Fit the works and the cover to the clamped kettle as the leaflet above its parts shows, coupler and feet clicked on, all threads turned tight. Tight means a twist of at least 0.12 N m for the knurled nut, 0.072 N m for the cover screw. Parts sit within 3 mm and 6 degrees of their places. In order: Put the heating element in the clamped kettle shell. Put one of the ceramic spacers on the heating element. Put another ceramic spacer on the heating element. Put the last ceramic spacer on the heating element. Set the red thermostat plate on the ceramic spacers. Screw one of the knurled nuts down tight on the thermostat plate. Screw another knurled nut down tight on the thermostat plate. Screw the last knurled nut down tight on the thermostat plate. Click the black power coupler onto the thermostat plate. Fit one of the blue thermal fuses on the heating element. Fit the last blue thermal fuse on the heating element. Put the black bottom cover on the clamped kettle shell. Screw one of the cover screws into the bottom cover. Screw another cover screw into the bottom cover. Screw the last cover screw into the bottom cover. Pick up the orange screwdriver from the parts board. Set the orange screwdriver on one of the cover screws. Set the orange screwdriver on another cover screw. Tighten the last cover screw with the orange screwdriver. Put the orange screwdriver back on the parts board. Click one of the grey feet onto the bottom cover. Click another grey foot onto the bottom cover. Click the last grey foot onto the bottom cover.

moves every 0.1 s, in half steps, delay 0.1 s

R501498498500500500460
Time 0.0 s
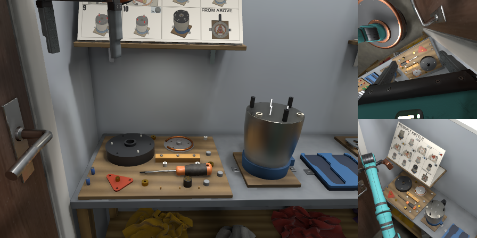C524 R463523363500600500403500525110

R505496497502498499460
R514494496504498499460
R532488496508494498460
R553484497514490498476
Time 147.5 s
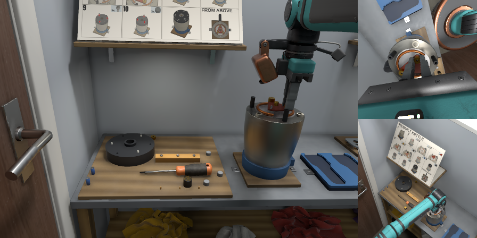C524 R576561407500600500479500402016

R499498498500636500500
R499498498500634500500
R499498499500634500500
R499498497500634500500
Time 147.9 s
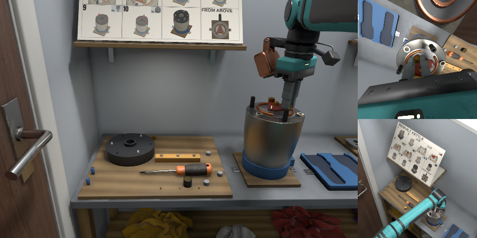C524 R576561407500600500416500445016

R499498497500636500500
R498498498500636500500
R498498498500636500500
R498498498500634500500
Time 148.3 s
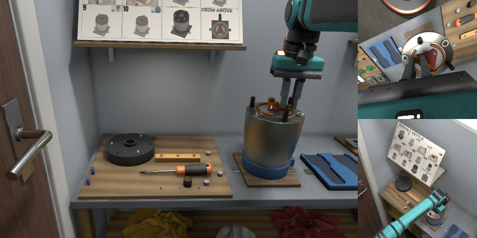C524 R577562407500600500402500520016

R497498499500634500500
R499498498500634500500
R497498497500634500500
R497498498500636500500
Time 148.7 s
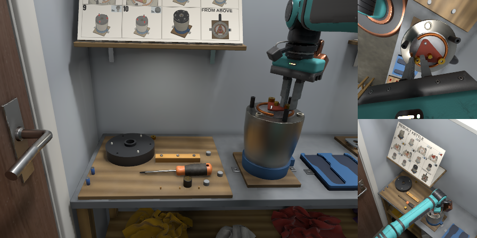C524 R577562407500600500444500583016

R496498498500636500500
R496498499500636500500
R498498498500634500500
R498498498500634500500
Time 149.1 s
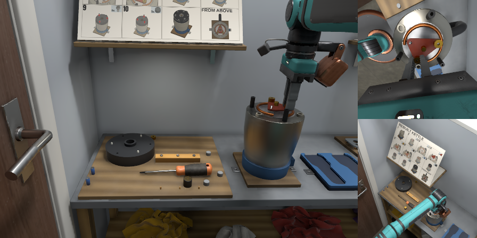C524 R577562407500600500519500598016

R497498499500634500500
R497498499500634500500
R497498500500630500500
R497498501500604500500
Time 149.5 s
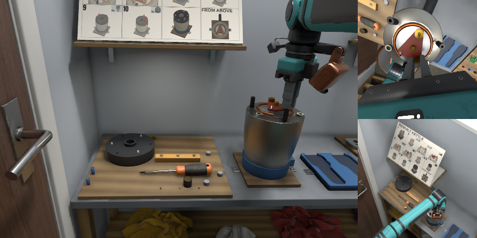C524 R577562406500600500582500557016

R498498499500572500510
R498496499500536500507
hold
R498498498500504500500
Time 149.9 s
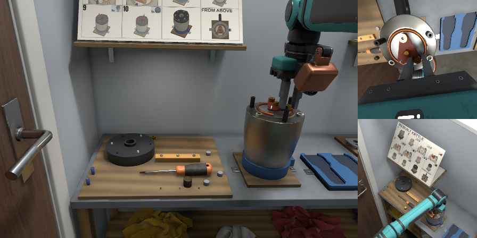C524 R576562407500600500599500511023

R500498498500494500500
R500498498500454500500
R500498498500408500500
R498498498500372500500
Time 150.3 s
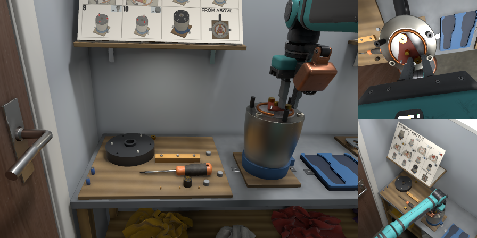C524 R576561407500600500599500515023

R499498497500360500500
R499498497500358500500
R501498498500356500500
R500498500502356499500
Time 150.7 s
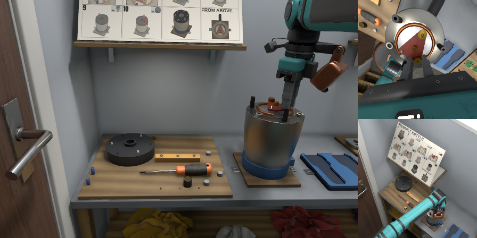C524 R576561407500600500562501579023

R499498498502356499500
R500498498502356500500
R500498496500356500500
R500498498500356500500
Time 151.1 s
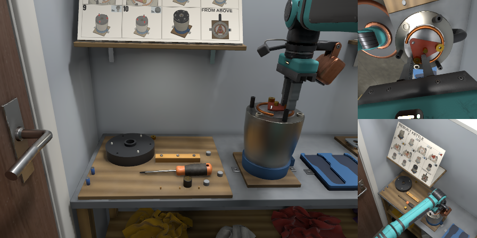C524 R576561407500600500483500599023

R499498497500356500500
R498498499500356500500
R499498499500356500500
R499498498500356500500
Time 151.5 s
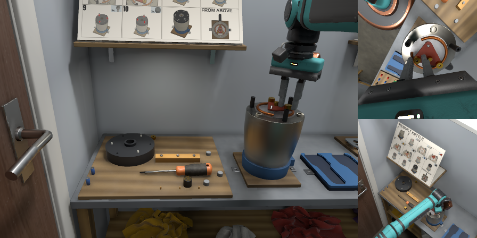C524 R576561407500600500416500554023

R501498497500356500500
R500498498500356502500
R500498498500356502500
R501498498500356500500
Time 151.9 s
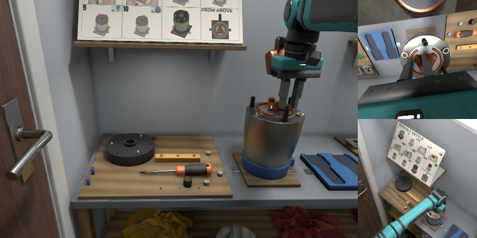C524 R576561407500600500403500474023

R501498498500356500500
R500498497500356500500
R499498498500360500500
R499498498500380500500
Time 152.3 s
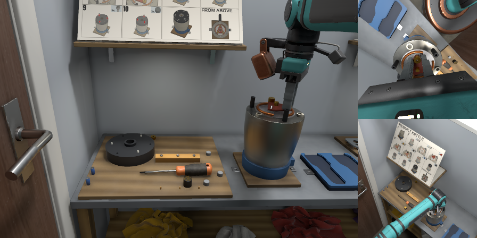C524 R576561407500600500454500411023

R499498498500406500500
R500498498500442500500
hold
hold
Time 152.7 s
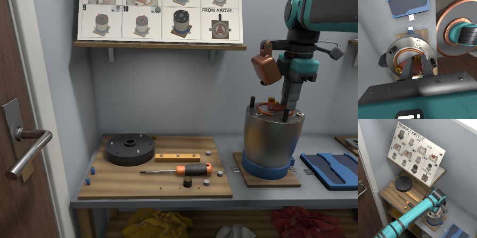C524 R576561407500600500512500401023

hold
hold
R500498498500500500486
hold
hold
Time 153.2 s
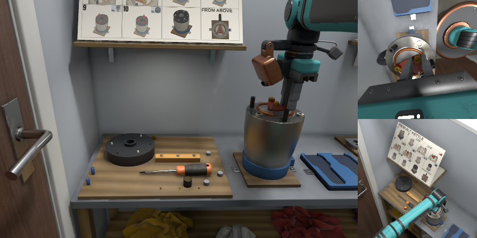C524 R576561407500600500516500401019

hold
R500498500500524500500
R500498500500564500500
R500498500500604500500
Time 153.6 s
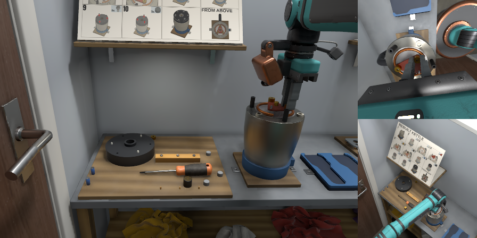C524 R576561407500600500510500401016

R500498498500626500500
R500498498500634500500
R499498498500636500500
R499498498500636500500
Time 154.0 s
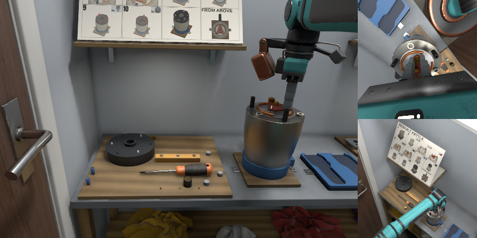C524 R576561407500600500444500417016

R499498498500636500500
R500498497500634500500
R499498497500634500500
R499498498500634500500
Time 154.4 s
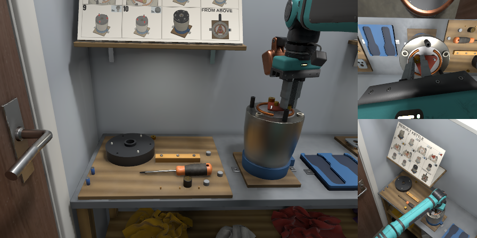C524 R577561407500600500402500481016

R498498498500636500500
R498498498500636500500
R498498499500636500500
R499498498500638500500
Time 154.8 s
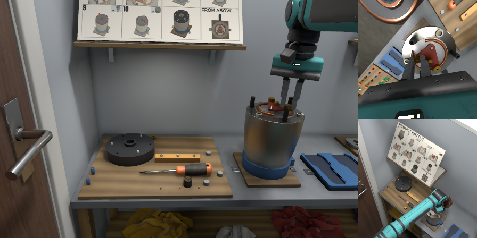C524 R577561407500600500416500554016

R499498498500638500500
R498498499500638500500
R498498499501636498500
R498498499501636498500
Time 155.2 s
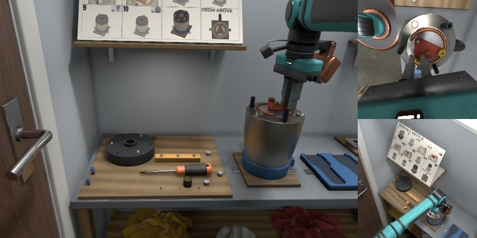C524 R577561407500600500478500598016

R498498500500638500500
R498498498500620500500
R499498498500588500500
R499498498500552500500
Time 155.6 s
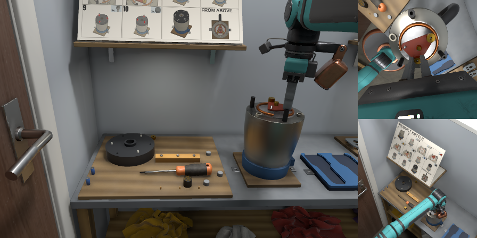C524 R576561407500600500550500587016

R501498497500528500500
hold
hold
hold
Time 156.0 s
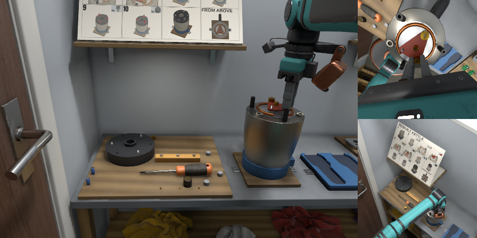C524 R576561407500600500563500578016

R500498497500502500510
R500498497500502500507
hold
hold
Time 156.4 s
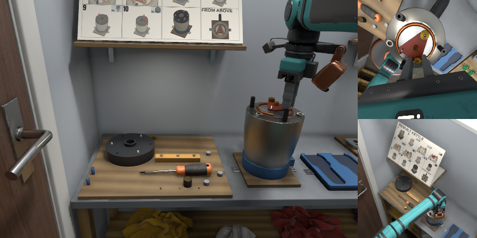C524 R576561407500600500563500577023

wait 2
R499490498
R499480498
R493466495502496499500
R488458489502490499500
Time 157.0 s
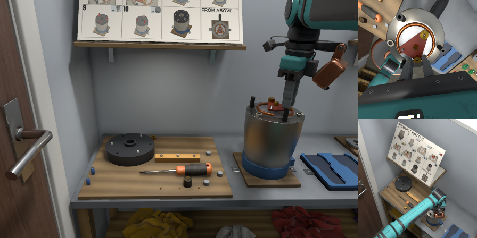C524 R576560407500600500564500577023

R475458482503480497500
R462466474505472496509
R448482474505464494500
R435496476503458491500
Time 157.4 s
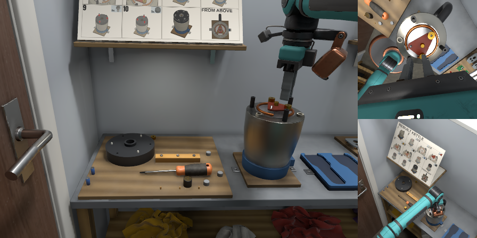C524 R572554404502600502554498584032

R421516490502450487500
R409532503501446484500
R403550512501442482500
R401564519502440480500
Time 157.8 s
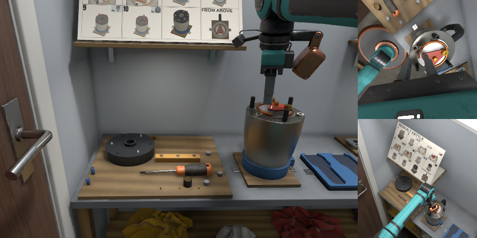C524 R559557403509600504528493596032

R403576526503438481500
R408586531503438479500
R414594535505440480500
R417596539505440480500
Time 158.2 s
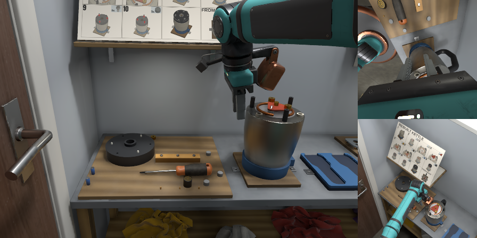C524 R543569407519598510492491599032

R416594546506442481500
R413586553506442481500
R410580562506442481500
R409570571506440481500
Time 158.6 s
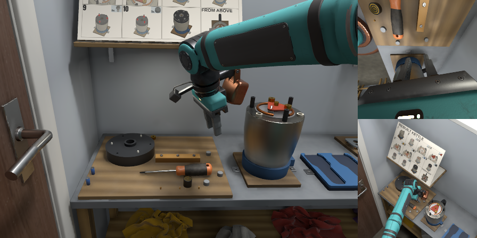C524 R529585415525595520459491591032

R411560578505438482500
R413550582505438484500
R416538584504438488500
R414532584504438490500
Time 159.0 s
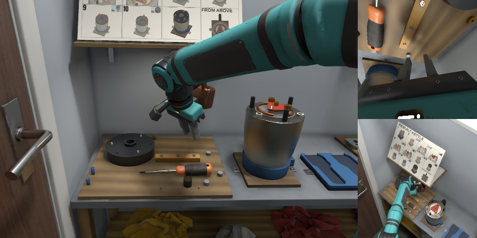C524 R514595428526591532429496571032

R411526581506436492500
R408524575507434492500
R407520570508436495500
R412518566509438496500
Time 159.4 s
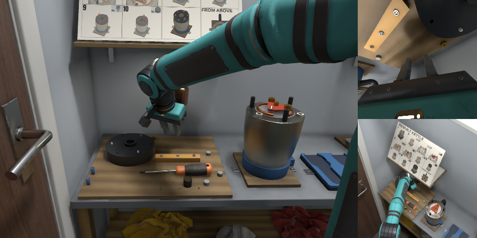C524 R499600441517589542408499540032

R421520556507446497500
R436518545508456498500
R455518531504470499500
R472514520504480501500
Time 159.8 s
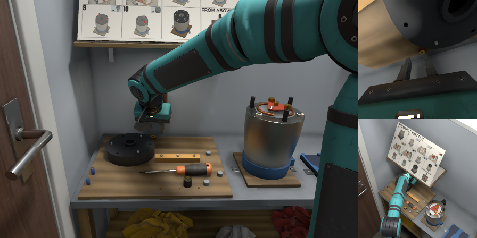C524 R486603450506587549401501511032

R487510509
hold
hold
R502498500500500500500
